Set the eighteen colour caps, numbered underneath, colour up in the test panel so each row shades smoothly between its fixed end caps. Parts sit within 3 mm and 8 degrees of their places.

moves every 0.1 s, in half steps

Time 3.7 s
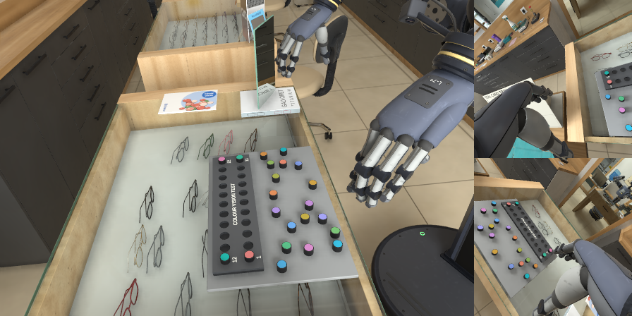C537 R535592459500600500411500454096t515488623i521606624m504606625r487607622l472604602e587542546 L545580342500600500589500546096t515512623i521394624m504394625r487393622l472396602e628565311

hold
B505500500
B516500500
B526500500
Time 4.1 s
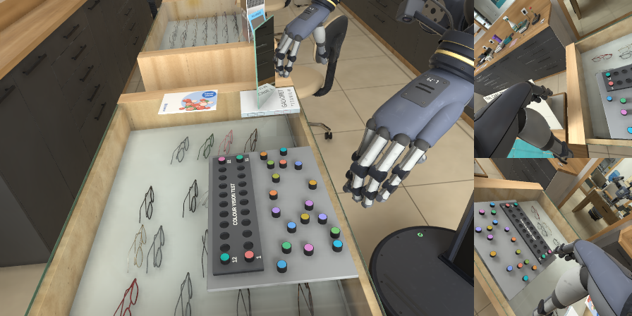C537 R533592457499600500411499454096t515488623i521606624m504606625r487607622l472604602e585542544 L542579340500600500589501546096t515512623i521394624m504394625r487393622l472396602e625565310

B526500500
B515500500
hold
hold
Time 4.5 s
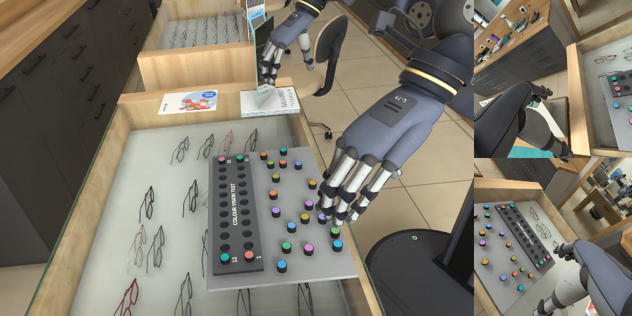C537 R525593454501600500411501454096t515488623i521606624m504606625r487607622l472604602e578542541 L535581336501600500589499546096t515512623i521394624m504394625r487393622l472396602e618565306

hold
hold
hold
hold
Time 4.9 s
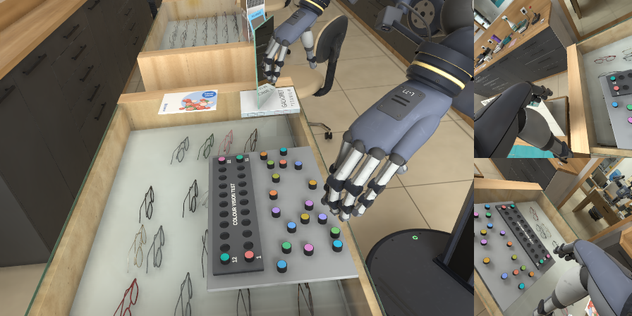C537 R526593454500600500411500454096t515488623i521606624m504606625r487607622l472604602e579542541 L536580337500600500589500546096t515512623i521394624m504394625r487393622l472396602e619565307

hold
hold
hold
hold
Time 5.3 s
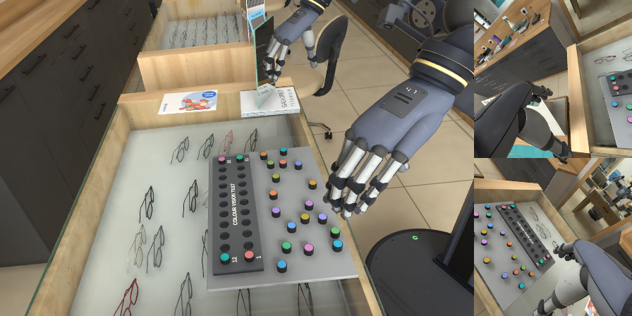C537 R527592454500600500411500454096t515488623i521606624m504606625r487607622l472604602e579542541 L536579337500600500589500546096t515512623i521394624m504394625r487393622l472396602e619565307

hold
Ri501500500m501500500r500484501l500495502
Ri502500500r500456492l502471507
Ri502500500m502500500r502438465l506442491
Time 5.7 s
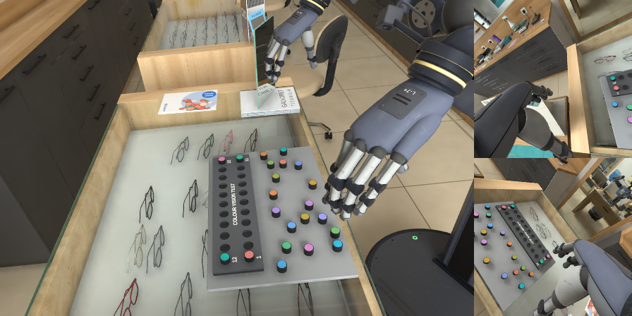C537 R527592454500600500411500454096t515488623i522605624m505606625r487574619l473585608e579542541 L536580337500600500589500546096t515512623i521394624m504394625r487393622l472396602e619565307

Rr503452448l507442463
Rr502479458l505467455
Rl501493467
Rr500500495l500500489
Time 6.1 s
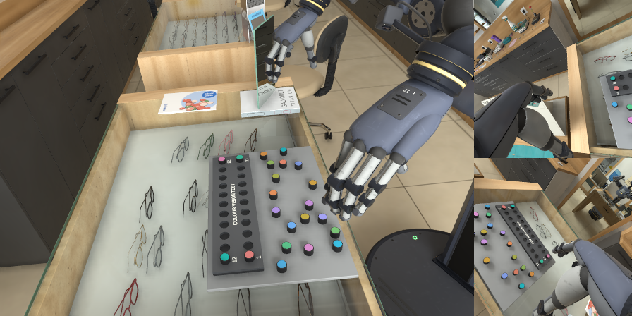C537 R527592454500600500411500454096t515488623i523606624m506606625r490540570l478539563e579542541 L536580337500600500589500546096t515512623i521394624m504394625r487393622l472396602e619565307

Rt500502501i501496501m500498500r500500495l500500495
R499500502t500510501i500486501m500489500
R497502505500502500500t500511501i500486501m500488500
R492506511t500514501i500489500m500488500
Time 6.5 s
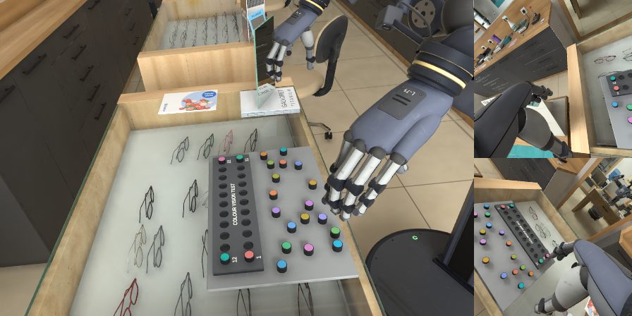C537 R526593455500600500411500455081t515498624i523592626m506596625r490540566l478539560e579542541 L536580337500600500589500546096t515512623i521394624m504394625r487393622l472396602e619565307

R489512517500504500500t500512500i500489500m500488500
R485518524500506500500t500512500i500489500m500488500
R483524527500506500500t500512500i500489500m500488500
R479532530500508500500t500511500i500489500m500488500
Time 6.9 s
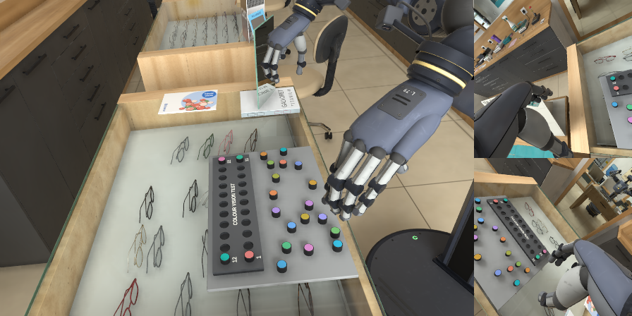C537 R522597460500600500409500458052t515513625i523579626m506581625r490540566l478539560e579548544 L536580337500600500589500546096t515512623i521394624m504394625r487393622l472396602e619565307

R477538533500510500500t500510500i500488500m500488500
R478546531501510503500t500509500i500494500m500489500
R480552528501510503500t500508500i500495500m500495500
R486558522500512500500t500503500m500496500
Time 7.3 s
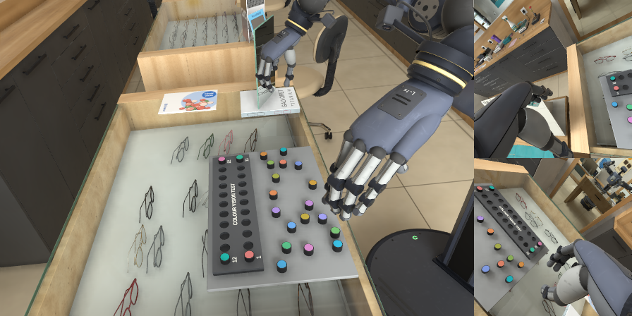C537 R518608467499600500406499466031t515523625i523569626m506570625r490540566l478539560e581551546 L536580337500600500589500546096t515512623i521394624m504394625r487393622l472396602e619565307

R487560516500512500500i500499500m500499500
R491564504502512501500t500503499i500497499m500496499r500501499l501501499
R496568495501512503500t500502500i500499500m500499500r500501500l501500500
R502568488499512502500t500503499i500498499m500499499
